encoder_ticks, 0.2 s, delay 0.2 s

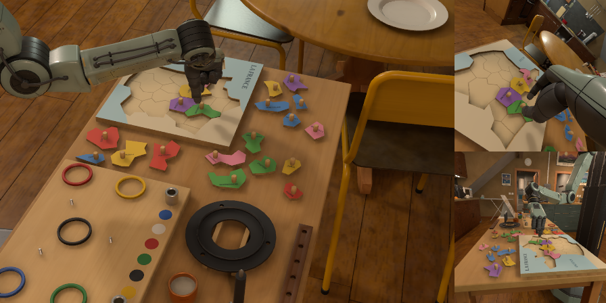R joints -15 20 83 34 -87 -66, 574 258 74, 1 1 -100, 11 99 1, 9, tips 20 36 149, 21 76 150, 8 52 90, -14 48 79. Torso joints 682. Base. Camera 690 -954 1019, -2 73 -68, 100 7 4
1878,2270,2993,2437,1059,1299,9,20,36,149,21,76,150,8,52,90,-14,48,79,682,0,0,2048

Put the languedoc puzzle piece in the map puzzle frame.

2005,2355,2860,2476,934,1059,9,20,36,148,21,76,150,8,52,90,-14,48,79,682,0,0,2048
